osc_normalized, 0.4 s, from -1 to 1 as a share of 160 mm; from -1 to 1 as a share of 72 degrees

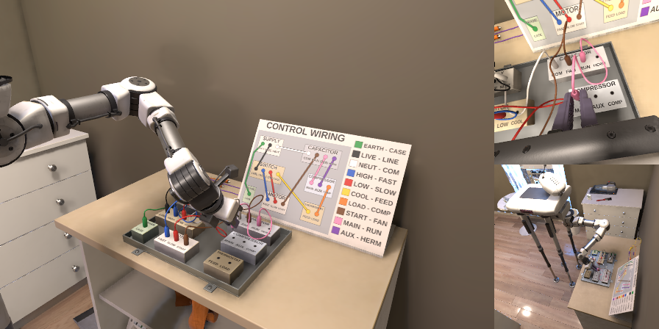R 589 -326 91, 64 0 -77, -1 -100 0, 12. Base. Camera -19 -752 560, 78 49 -39, 53 -85 1

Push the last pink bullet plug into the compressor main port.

[0.004, 0.000, -0.042, 0.000, 0.000, 0.000, 1.00, 0.000, 0.000, 0.000]
